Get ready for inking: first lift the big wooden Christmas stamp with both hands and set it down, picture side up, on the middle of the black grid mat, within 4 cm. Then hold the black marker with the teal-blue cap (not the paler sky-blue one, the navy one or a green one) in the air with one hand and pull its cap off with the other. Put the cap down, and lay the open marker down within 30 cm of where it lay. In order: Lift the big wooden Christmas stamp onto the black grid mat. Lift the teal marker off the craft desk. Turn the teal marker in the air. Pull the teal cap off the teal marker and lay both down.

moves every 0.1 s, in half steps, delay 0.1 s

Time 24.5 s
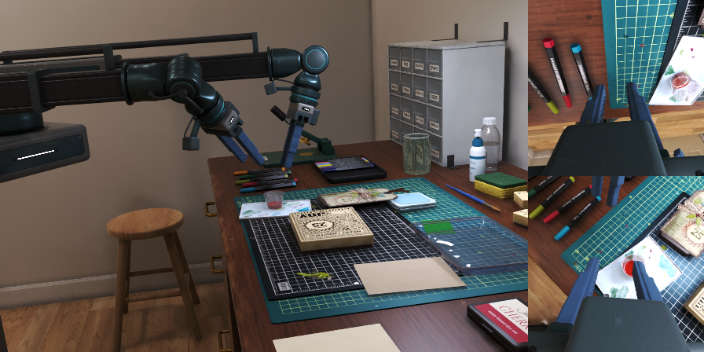C513 R485562551545574550572502431040e430515521 L504574579464593489518495402024e502515586

R477486540504492493500 L489492532505502507500
R481488529503494495500 L493492523503500505500
R491492514 L495494513
R495494503
R498496500
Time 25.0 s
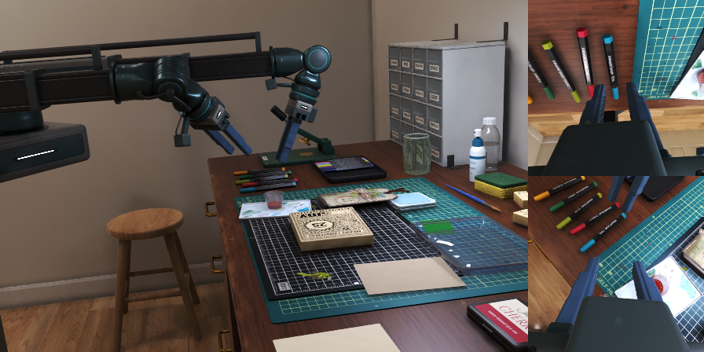C513 R481560559546571554576500436040e427515524 L503573586460591493517500401024e502515589

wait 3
R496496499 L498496500
R496496501
R496496501
hold
hold
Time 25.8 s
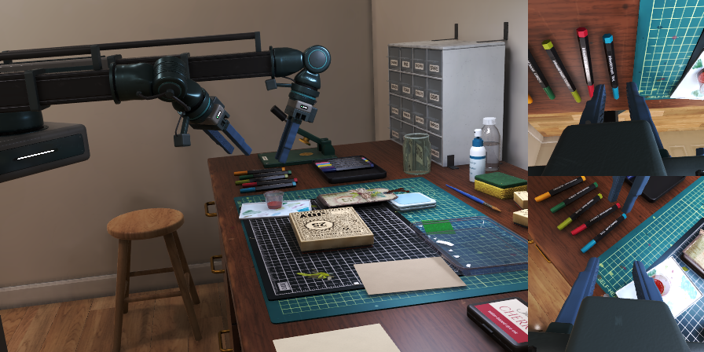C513 R480560560546571554576500435040e426515525 L503573586460591493517500401024e503515589

hold
R498504500e500508500 L498504500e502508498
R498520500e500524500 L498520500e502524498
R498536500e502538500 L498536500e500538498
R498546500e502544502 L498544500e498544500
R496546499e502544502 L498544500e498544500
